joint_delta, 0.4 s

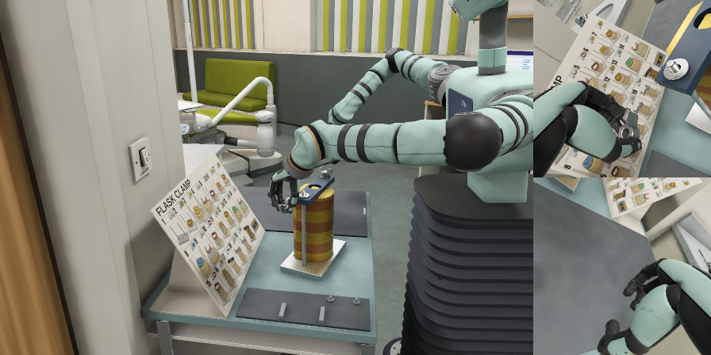R joints 81 94 -108 110 118 -18 -25, 440 -359 880, 0 0 -100, 77 64 0, 21, tips 13 16 91, 14 63 91, 6 36 63. L joints 77 76 -73 99 108 -51 12, 550 243 987, 1 0 -100, -76 66 -1, 14, tips 12 -26 104, 18 -53 105, 3 -52 105. Torso joints 257. Base. Camera 500 1138 1396, 10 -93 -35, -100 -9 -4

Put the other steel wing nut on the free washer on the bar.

R500500500500500500500501t500499499i500500500m500500500 L496477555458675402280486t500486496i499506498m501508497 B500500500
